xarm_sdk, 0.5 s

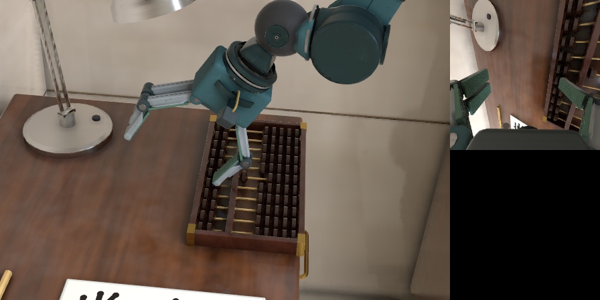R 625 440 71, 39 38 -84, -59 -59 -54, 163. Camera -205 1047 830, 61 -53 -59, -64 -77 4
arm.set_servo_cartesian([625.2, 440.5, 71.1, -147.1, -0.1, -45.1])
arm.set_gripper_position(847)

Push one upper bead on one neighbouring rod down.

arm.set_servo_cartesian([616.6, 427.3, 80.7, -146.9, 0.0, -45.0])
arm.set_gripper_position(845)
